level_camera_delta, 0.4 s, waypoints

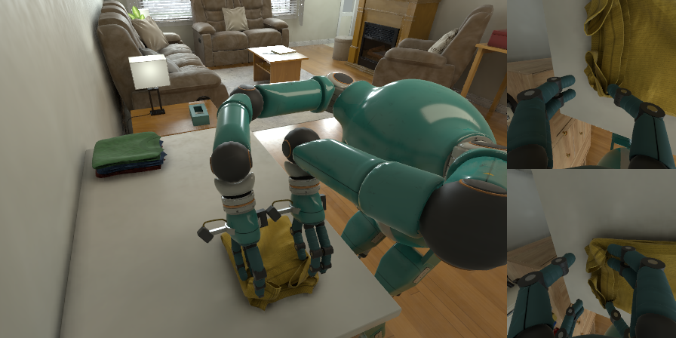R -2 498 359, 16 92 -35, -32 38 87, 47, tips 0 -33 145, 12 31 147, -12 32 147. L 112 496 403, 9 92 -38, -31 39 87, 47, tips 0 32 145, 12 -32 146, -12 -31 146. Base. Camera 555, 0 56 83, 100 0 0

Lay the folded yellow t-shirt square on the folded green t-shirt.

R520494448500500500501t500500500i500500500m500500500 L521495448500500500501t500500500i500500500m500500500 B500500500
